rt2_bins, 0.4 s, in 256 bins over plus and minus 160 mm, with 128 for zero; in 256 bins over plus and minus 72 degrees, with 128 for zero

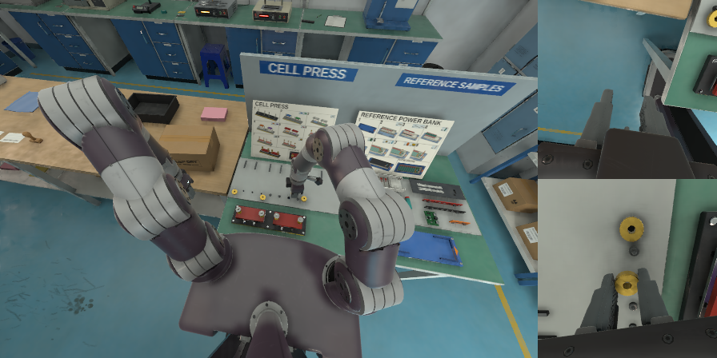R 418 -41 879, 1 0 -100, -98 -18 -1, 26. L 281 393 991, 0 0 -100, -3 -100 0, 35. Base. Camera 11 13 1639, 52 9 -85, 16 -99 0

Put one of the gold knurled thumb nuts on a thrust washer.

0 83 115 166 128 129 195 205 128 128 128 128 128 128 161 128 128 128
